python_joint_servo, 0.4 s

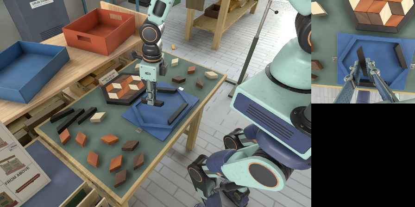R joints -31 42 4 118 -6 19 4, 373 242 788, 0 2 -100, 59 -81 -1, 18. Torso joints 365. Base. Camera -96 584 1343, 56 -43 -71, -61 -79 0
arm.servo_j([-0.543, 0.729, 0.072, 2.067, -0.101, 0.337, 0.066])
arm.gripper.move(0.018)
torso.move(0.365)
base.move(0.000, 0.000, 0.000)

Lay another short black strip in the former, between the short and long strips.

arm.servo_j([-0.408, 0.670, -0.029, 2.278, 0.126, 0.194, 0.316])
arm.gripper.move(0.013)
